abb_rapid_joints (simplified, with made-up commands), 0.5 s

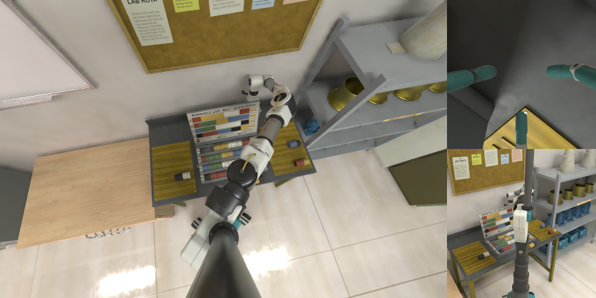R joints 83 92 -124 51 -62 69 -106, 228 -774 92, -11 12 -99, -55 -83 -4, 69, tips 0 -41 200, 35 20 199, -35 20 199. Torso joints 511. Base. Head -57 68. Camera 4 -64 1182, 21 -31 -93, -84 -55 0
MoveAbsJ [83.0,92.5,-124.2,51.1,-61.6,68.6,-105.9], v10, fine, tool0;
g_MoveTo 68.8;
Set_thumb [0.0,-41.1,199.6];
Set_index [35.3,20.1,199.4];
Set_middle [-35.2,20.3,199.3];
Set_torso [510.8];
Set_base [0.0,0.0,0.0];
Set_head [-56.8,67.9];

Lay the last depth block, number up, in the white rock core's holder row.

MoveAbsJ [82.3,82.0,-122.1,55.0,-61.9,73.7,-81.6], v300, fine, tool0;
Set_thumb [0.0,-41.6,199.9];
Set_index [35.3,20.3,199.4];
Set_middle [-34.7,20.3,199.3];
Set_base [0.1,-0.1,0.0];
